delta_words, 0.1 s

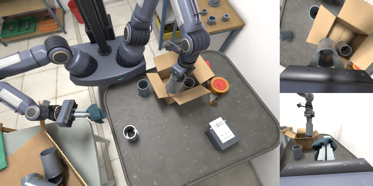R -243 589 168, 100 6 -1, 1 -21 -98, 3. L 144 595 338, -8 100 -2, 71 7 70, 39. Base. Camera 867, -5 91 40, 100 5 0

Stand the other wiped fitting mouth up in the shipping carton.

R right 0 tipaway 0 close 3 L right 15 down 30 away 14 cw 14 tipright 4 open 13 B500500500
